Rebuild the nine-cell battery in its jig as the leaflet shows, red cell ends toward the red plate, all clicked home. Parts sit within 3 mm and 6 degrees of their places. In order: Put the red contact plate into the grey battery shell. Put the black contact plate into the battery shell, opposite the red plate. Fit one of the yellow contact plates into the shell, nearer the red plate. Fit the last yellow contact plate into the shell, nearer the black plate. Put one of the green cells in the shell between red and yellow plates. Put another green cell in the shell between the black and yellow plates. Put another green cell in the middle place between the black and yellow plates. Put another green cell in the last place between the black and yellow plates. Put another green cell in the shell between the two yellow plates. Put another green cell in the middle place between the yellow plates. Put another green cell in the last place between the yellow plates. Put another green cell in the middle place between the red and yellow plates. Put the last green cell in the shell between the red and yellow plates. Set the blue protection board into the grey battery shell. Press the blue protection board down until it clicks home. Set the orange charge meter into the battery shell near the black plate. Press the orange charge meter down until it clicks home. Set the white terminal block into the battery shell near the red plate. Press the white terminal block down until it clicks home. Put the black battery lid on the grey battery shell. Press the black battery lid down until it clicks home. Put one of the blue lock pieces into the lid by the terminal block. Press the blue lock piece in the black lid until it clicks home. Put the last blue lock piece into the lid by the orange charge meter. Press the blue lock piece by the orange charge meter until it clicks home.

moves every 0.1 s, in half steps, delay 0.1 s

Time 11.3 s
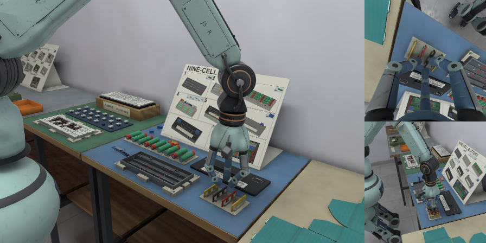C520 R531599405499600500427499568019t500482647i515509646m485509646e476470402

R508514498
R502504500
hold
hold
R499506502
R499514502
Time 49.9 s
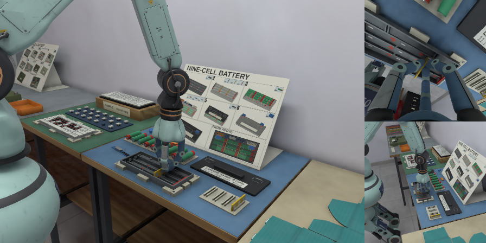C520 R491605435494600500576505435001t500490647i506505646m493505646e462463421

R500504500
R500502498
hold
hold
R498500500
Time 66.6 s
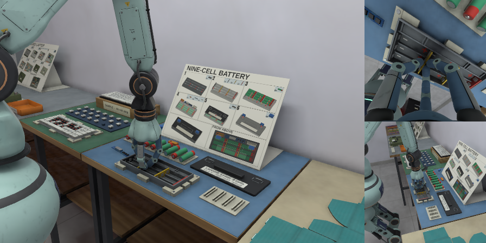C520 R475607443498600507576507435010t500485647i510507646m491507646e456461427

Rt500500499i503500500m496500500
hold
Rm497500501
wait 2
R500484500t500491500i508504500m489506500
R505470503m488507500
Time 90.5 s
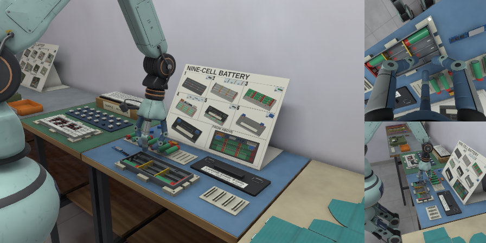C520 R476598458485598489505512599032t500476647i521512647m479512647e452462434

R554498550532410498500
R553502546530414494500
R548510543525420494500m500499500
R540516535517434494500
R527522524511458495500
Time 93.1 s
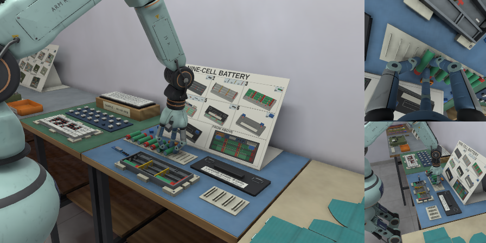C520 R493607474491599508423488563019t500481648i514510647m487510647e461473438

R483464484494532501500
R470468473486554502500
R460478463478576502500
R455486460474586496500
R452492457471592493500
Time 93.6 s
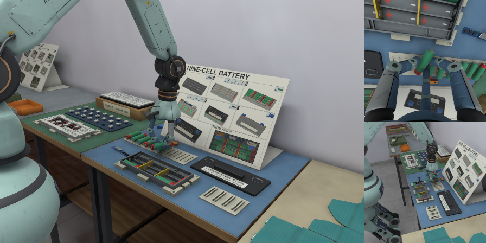C520 R484600465493600498469500595019t500481648i514510647m487510646e454465435

R452494457471592491500
R451496455472594487500
R452500459473588484500
R458506463479578483500
R468514471486560485500
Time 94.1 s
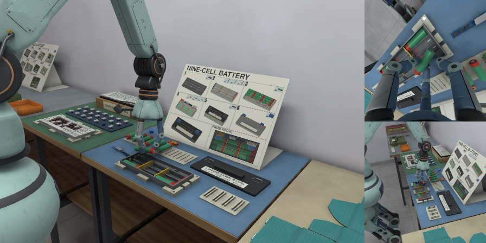C520 R471600453496598479549521585019t500481648i514510647m487510646e448462436

R483518482494538491500
R492518492497520497500
R495514497
R496510501
R497508503
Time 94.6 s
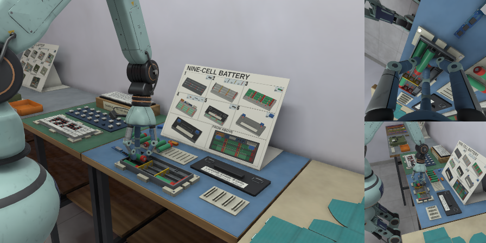C520 R469604451496597476565521573019t500481648i514510647m487510646e449464438

R497508505502500501500
R499508502506500507500
R501508498509500510500
R503508497509500512500
R503508497509500510500
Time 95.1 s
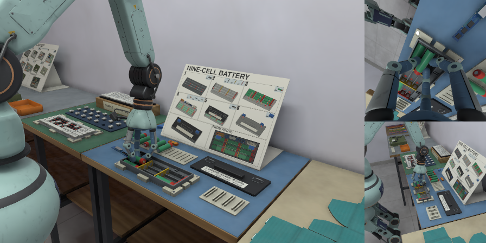C520 R468606451489598482563521575019t500481648i514510646m488510646e452465438

R502506500506500507500
R501504498503500503500
hold
hold
hold
hold
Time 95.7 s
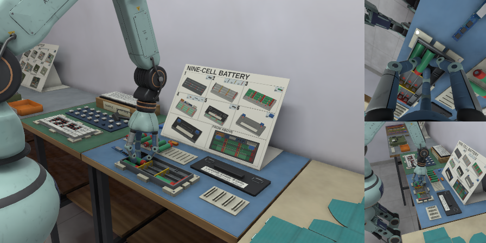C520 R469607451486598484563521575019t500482648i514511647m488511646e453466437

R498500499
hold
R497502497
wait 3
Rt500504498i499496498m501495498
Rt500498499i503498500m496498500
Rt500495499i506500500m493500500
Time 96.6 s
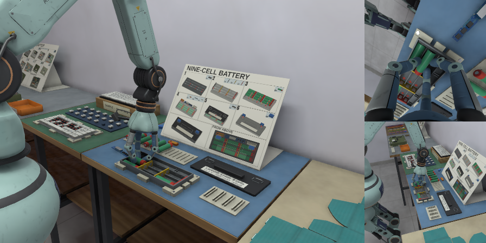C520 R469607451486598485563521575019t500482647i514512646m487512646e453465437

Rt500494500i507500501m492500501
Rt500494501i507500501m492500501
Rt500494501i506500501m493500501
Rt500494501i505500500
Rt500494501m496500500
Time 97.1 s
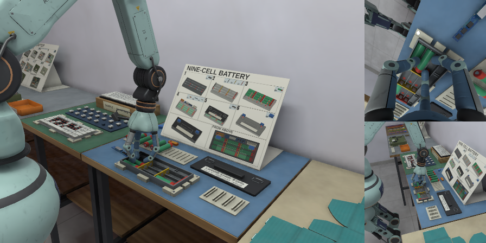C520 R468606451486598484562521575030t500478645i521512647m479511647e453465437

Rt500494502
hold
Rt500495502i501500500
Rt500495502i500500501m498501501
R500500500m499501501
R500488500t500495502
R501474504502494500500t500499501i499500500m500501501
R510468516507472504500t500503500i498500500m502500500
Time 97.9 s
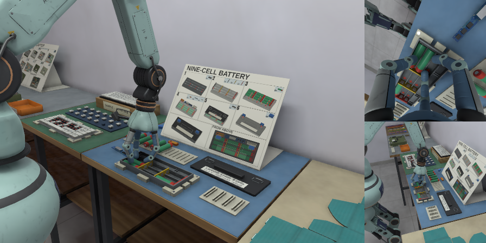C520 R468604451486598484562521576037t500472648i522512647m477512647e452463435

R521468532512448507500t500504499
R530478546520428507500
R534486553526416506500t500502499
R537492555528410503500
R539496556527408501500
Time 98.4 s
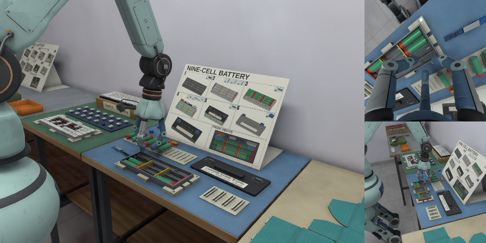C520 R475598462488599493506508600032t500476647i521512647m479512647e451462434

R537498555527408499500
R536502553526410495500
R533508549521420495500
R527516541515434494500
R514522523509458496500
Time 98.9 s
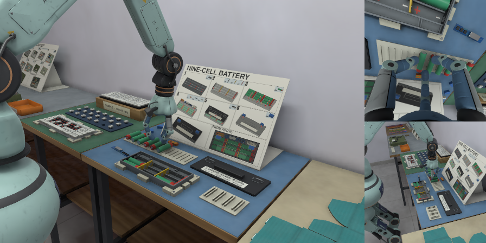C520 R485599476490599506433489573032t500476647i521512647m479512647e455467437

R505524511504482499500
R503524503502494500500
R500526500
R500522498
R500518500
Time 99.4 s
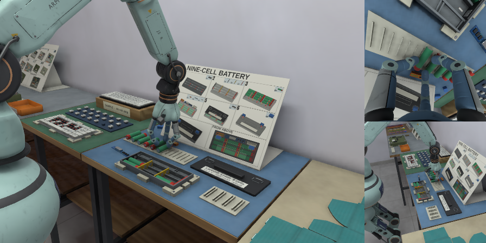C520 R486606479491599508423488562032t500476647i521512647m479512647e457472440

R500514500
R500508500
R500504500
Rm501501500
hold
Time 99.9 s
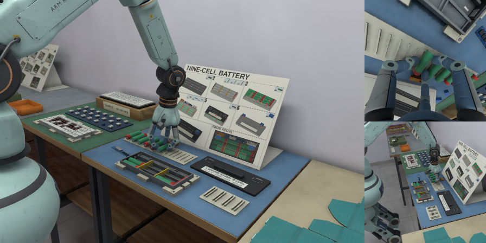C520 R486608479491599508423488563031t500477646i520512647m479511647e458473441

hold
hold
Rt500510500i495497499m505498500
hold
Rt500502500i495497500m505497500
Rt500498499i495497499m501499499
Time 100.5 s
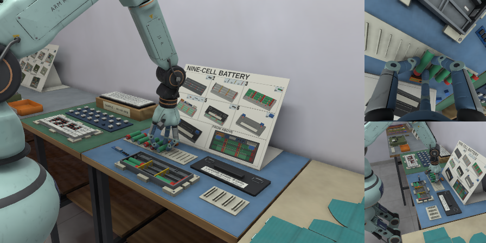C520 R486608479491599508423488563025t500481648i518511647m482511647e458473441

Ri494496499
Rt500502499i496497499m501498499
Rt500506498i495496497m506496498
Rt500507498i495496497m507495498
R500494500
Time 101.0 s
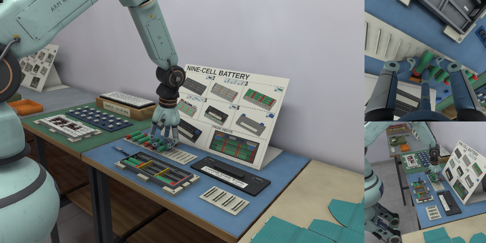C520 R486608479491599508423488563021t500479647i514510647m485510646e458473441

R500484500
R496472493498512500500
R489466482494534501500
R482470471488558501500
R476478461481576499500
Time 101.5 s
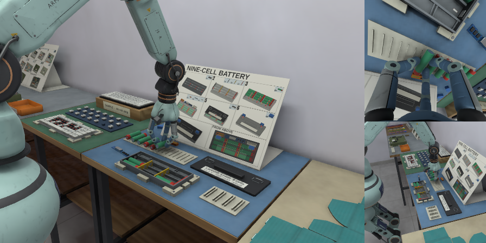C520 R485602476491599507435489575020t500479647i513510646m487509646e455467438

R470486456476588496500
R470492456475592492500
R470494454476594488500
R472496454478594485500
R472500456481588484500
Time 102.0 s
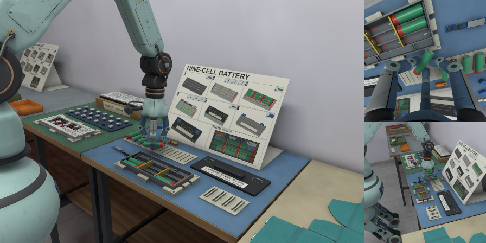C520 R477599463498600490513510599019t500479647i513510646m487509646e449462436

R476506461486576485500
R482512471491558488500
R489518482496538493500
R494518491499518496500
R497514497500506498500
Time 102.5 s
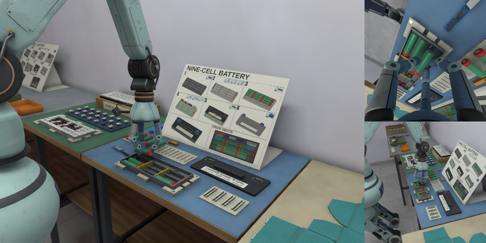C520 R472602455500598482564514576019t500479647i513510646m487509646e448462437

R499510502
R497508505
R497506503501500504500
R498506500506500507500
R501506498509500510500
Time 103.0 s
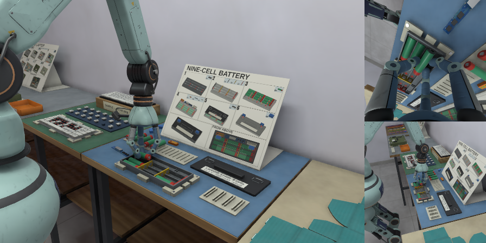C520 R471604455499598483564514575019t500479647i513510646m487509646e449464438

R503506497509500512500
R504504499509500510500
R502504500506500507500
R501502498503500503500
hold
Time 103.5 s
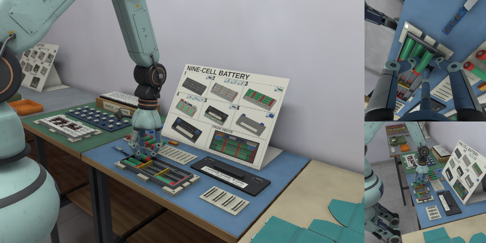C520 R472606455491599490563514576019t500479647i513510646m487509646e453465436

R500502500
hold
hold
hold
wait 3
Rt500505498i499497498m501498498
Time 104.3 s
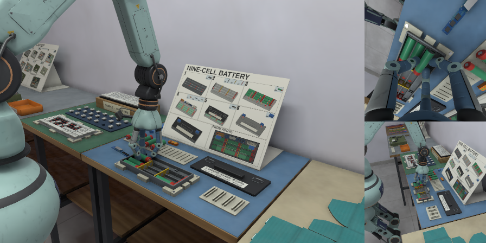C520 R472606455491599490563514576019t500479647i513510646m488509646e453465436

Rt500501499i503500500m496500500
Rt500498500i507502501m493502501
Rt500497500i507502501m492502501
Rt500497500i507502501m492502502
Rt500497500m493502502
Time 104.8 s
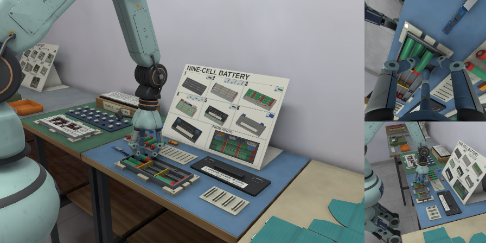C520 R472606455491599490563514576027t500478646i519511646m483511646e453465436

Ri504501500
Ri503501500m494502501
Ri502500500m494502502
Ri499500500m494502502
Ri498499500m495502502
Rm494503502
hold
R500492500i499500500
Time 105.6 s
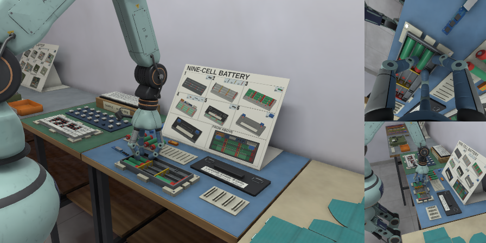C520 R472606455491599490563514576031t500476646i521512647m480511646e452465436

R500478502500504500500t500500501
R505472513500524498500t500501500m500500501
R511472528499548496500m503499499
R517480541500568494500m504498499
R521490550502582493500
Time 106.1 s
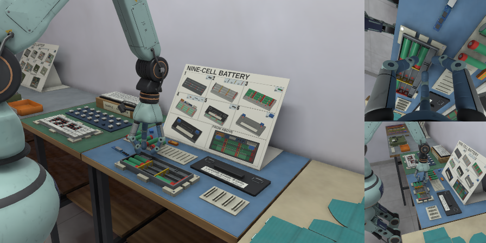C520 R473600458490599491577513563034t500476647i521512646m476513648e450462435

R522496552503588497500
R522500552506588499500
R522502552504590499500m501500500
R521502550504588501500
R520506546502580501500
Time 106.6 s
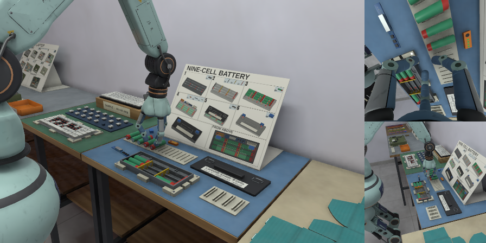C520 R479599474490599503597510479031t500476647i520512646m479512647e452465437

R516510539501568504500
R511510526500546502500
R506510517498530500500
R502506510500514500500
hold
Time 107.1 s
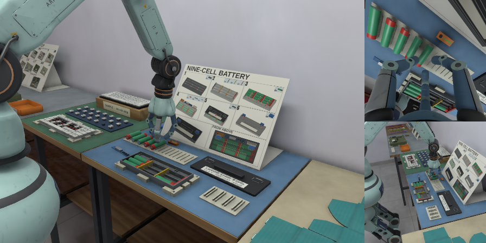C520 R483601482491599507577512438031t500476647i520512646m480512647e454469440

hold
R500506498
R500514498
R498520499
R498522499
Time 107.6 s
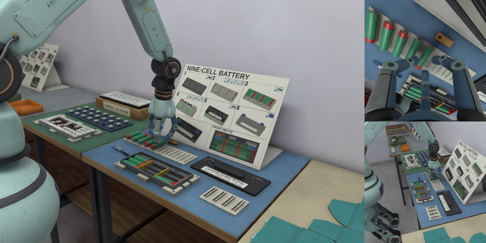C520 R482603482491599508576512437031t500476647i520512646m480512647e455471441

R498520500
R498518500
R498514500
R500510500
hold
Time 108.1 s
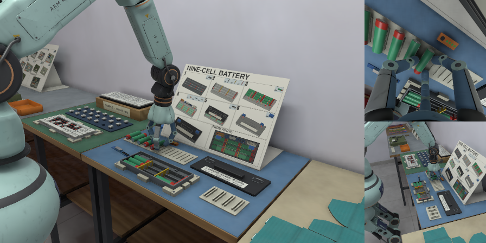C520 R482608482491599508576512437031t500477646i520512646m480512647e456473443

hold
hold
hold
Rt500504500i496498500m504498500
Rt500502500i499500500m502499500
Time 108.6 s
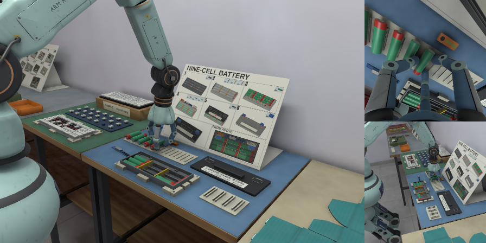C520 R482608482491599508576512437030t500477646i520511646m480511646e456473443

Rt500504499i494497498m506497498
hold
Rt500504499i494497498m507497498
R500490500t500504498
R500476498500498500500
